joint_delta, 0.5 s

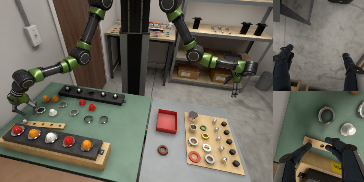R joints 36 32 67 -22 -66 -144, 570 -618 78, -1 2 -100, -36 93 2, 35, tips 0 -27 145, 12 25 147, -12 25 147. L joints 61 33 62 -37 -112 -70, 294 725 59, 0 0 -100, -100 0 0, 126, tips 0 75 145, 12 -74 147, -12 -74 147. Torso joints 667. Camera 1165 -7 761, -76 2 -65, 1 100 3

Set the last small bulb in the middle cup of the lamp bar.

R501575347478582536500t500500500i500500500m500501500 L500499501500500500500
